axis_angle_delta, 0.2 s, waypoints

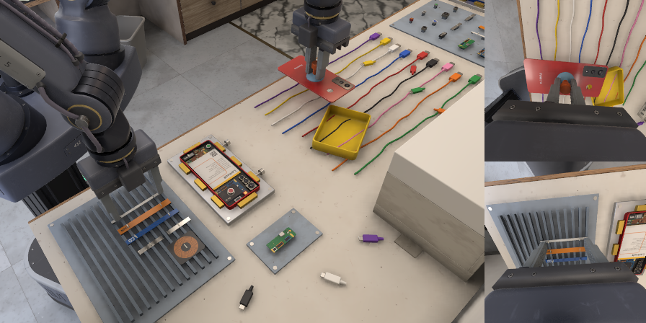R 393 -172 837, 0 1 -100, 46 89 0, 74. L 592 235 879, 0 0 -100, 89 -46 0, 18. Camera 738 -456 1372, -29 60 -75, 92 39 -5

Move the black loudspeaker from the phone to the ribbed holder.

right position: 0.6 2.3 0.8; rotation: -0.90 0.41 0.13 0.2; gripper: 3.5
left position: 0.0 0.0 0.0; gripper: 0.0
